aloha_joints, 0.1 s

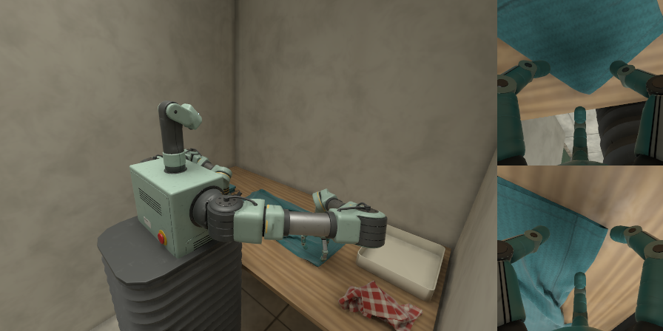R joints 90 53 -105 107 -123 88 40, 477 -292 858, 4 -1 -100, -98 19 -4, 82, tips 0 -49 147, 42 24 147, -42 24 147. L joints 78 40 -95 136 -142 109 -13, 342 155 861, 4 2 -100, 27 -96 -1, 81, tips 0 49 147, 42 -24 147, -42 -24 147. Torso joints 356. Base. Camera -298 -625 1531, 67 65 -36, 70 -72 2
[1.364, 0.701, -1.653, 2.376, -2.484, 1.897, -0.222, 0.57, 0.000, 0.049, 0.147, 0.042, -0.024, 0.147, -0.042, -0.024, 0.147, 1.566, 0.921, -1.840, 1.860, -2.144, 1.541, 0.695, 0.58, 0.000, -0.049, 0.147, 0.042, 0.024, 0.147, -0.042, 0.024, 0.147, 0.356, 0.000, 0.000, 0.000]

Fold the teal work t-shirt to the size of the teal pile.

[1.306, 0.691, -1.643, 2.404, -2.508, 1.907, -0.114, 0.60, 0.000, 0.051, 0.147, 0.044, -0.025, 0.147, -0.043, -0.025, 0.147, 1.538, 0.924, -1.835, 1.859, -2.135, 1.542, 0.740, 0.60, 0.000, -0.051, 0.147, 0.043, 0.025, 0.147, -0.043, 0.025, 0.147, 0.356, 0.000, 0.000, 0.000]
